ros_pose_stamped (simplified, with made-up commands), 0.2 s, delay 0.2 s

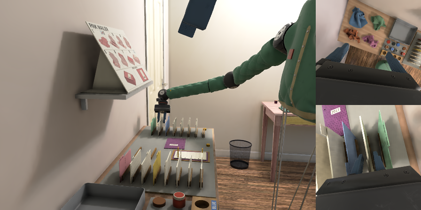R 736 -693 88, 5 57 -82, 99 -10 -1, 30. L 587 761 605, 36 2 -93, 4 -100 0, 110. Base. Camera 599 1050 573, 9 -97 -21, -100 -9 -1
right_pose: {position: {x: 0.7363, y: -0.6933, z: 0.0879}, orientation: {x: -0.709, y: -0.638, z: -0.222, w: 0.205}}
right_gripper: {position: 0.0296}
left_pose: {position: {x: 0.5865, y: 0.7605, z: 0.6049}, orientation: {x: -0.983, y: -0.021, z: -0.184, w: 0.005}}
left_gripper: {position: 0.1100}
base: {forward: 0.0000, left: 0.0000, turn_left: 0.000}

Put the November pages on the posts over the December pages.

right_pose: {position: {x: 0.7361, y: -0.6930, z: 0.0875}, orientation: {x: -0.708, y: -0.638, z: -0.222, w: 0.205}}
right_gripper: {position: 0.0000}
left_pose: {position: {x: 0.5866, y: 0.7605, z: 0.6048}, orientation: {x: -0.983, y: -0.021, z: -0.184, w: 0.005}}
